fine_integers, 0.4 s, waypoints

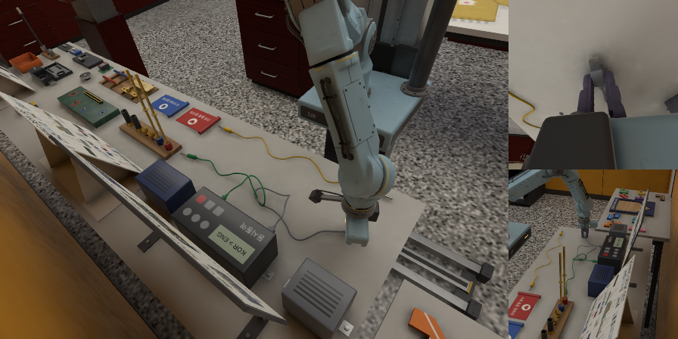R 486 261 777, -1 0 -100, 88 48 -1, 15. Base. Camera 868 370 1402, -46 -50 -74, -65 76 -11
48573,26068,77669,-16004,-26933,12,1464,0,0,0

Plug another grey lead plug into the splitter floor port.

49679,26886,81024,-21103,-23164,22,0,2,-21,0
